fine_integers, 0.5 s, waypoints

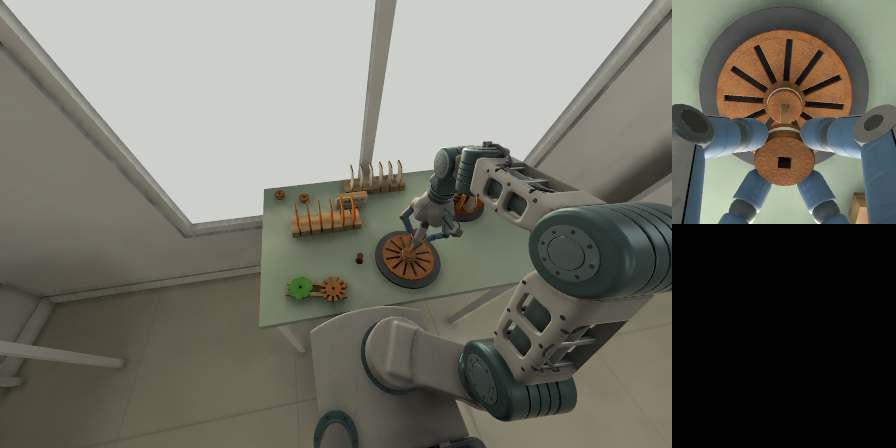R 351 -174 159, 0 0 -100, 66 75 0, 38, tips 0 -29 156, 30 0 157, 0 28 157, -27 0 157. Base. Camera 13 149 724, 59 -11 -80, -18 -98 0
35099,-17440,15932,-11078,-29366,-54,3838,0,-2918,15634,2959,0,15701,0,2819,15707,-2719,0,15719,0,0,0

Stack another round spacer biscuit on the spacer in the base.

35083,-17455,8098,-11071,-29410,-137,2383,0,-2139,15344,1469,0,15107,0,1342,15027,-1159,0,15040,2,0,0
